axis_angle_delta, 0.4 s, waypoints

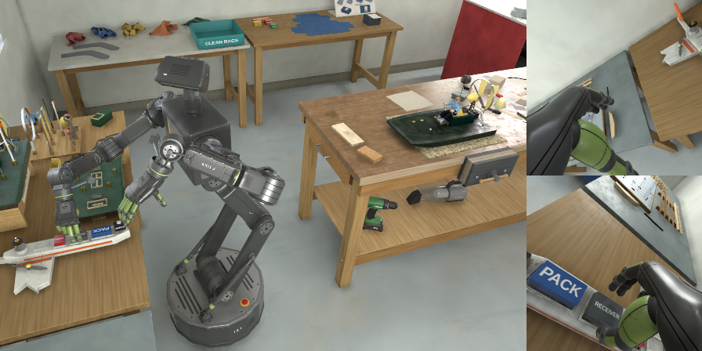R 536 27 74, 0 -1 -100, 22 98 0, 54, tips 15 12 124, 24 81 125, 6 81 125, -10 40 66, -21 39 60. L 342 382 387, 0 0 -100, -100 0 0, 96, tips 15 12 123, 21 -106 124, 4 -106 125, -13 -107 122, -28 -104 102. Base. Camera 504 1325 1231, -40 -67 -62, -86 51 1

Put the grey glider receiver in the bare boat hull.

right position: 0.1 0.0 -1.2; rotation: 0.18 -0.93 -0.33 0.1; gripper: 3.9; thumb: 0.0 0.8 0.0; index: 0.0 -0.9 0.0; middle: 0.0 -0.7 0.0; ring: -0.1 0.0 0.0; little: 0.0 0.0 0.0
left position: 0.0 0.0 0.0; rotation: 0.92 0.39 0.02 0.1
base: 0.0 0.0 0.0
